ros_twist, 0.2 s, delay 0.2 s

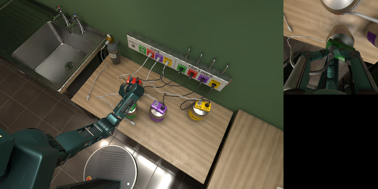R 486 -168 245, -6 18 -98, -65 -76 -10, 12, tips 0 -13 150, 14 8 150, -11 7 150. Base. Camera 69 -350 1293, 40 6 -91, 11 -99 -2

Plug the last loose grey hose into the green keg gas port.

twist: {linear: {x: 0.003, y: 0.001, z: -0.036}, angular: {x: 0.00, y: 0.00, z: 0.00}}
gripper: {position: 0.040}
thumb: {thumb_x: 0.000, thumb_y: 0.036, thumb_z: -0.041}
index: {index_x: -0.036, index_y: -0.020, index_z: -0.066}
middle: {middle_x: 0.030, middle_y: -0.020, middle_z: -0.066}
cmd_vel: {linear: {x: 0.000, y: 0.000}, angular: {z: 0.00}}
